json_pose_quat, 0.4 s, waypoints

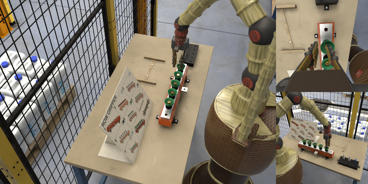R 513 -149 971, 0 0 -100, -94 -33 0, 27. Base. Camera -142 1054 2136, 44 -54 -72, -79 -61 -2
{"arm": {"position": [0.513, -0.149, 0.971], "rotation": [0.001, 0.817, -0.577, 0.002], "gripper": 0.027}, "base": [0.000, 0.000, 0.000]}

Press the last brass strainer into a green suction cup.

{"arm": {"position": [0.512, -0.149, 0.961], "rotation": [0.000, 0.817, -0.577, 0.004]}}
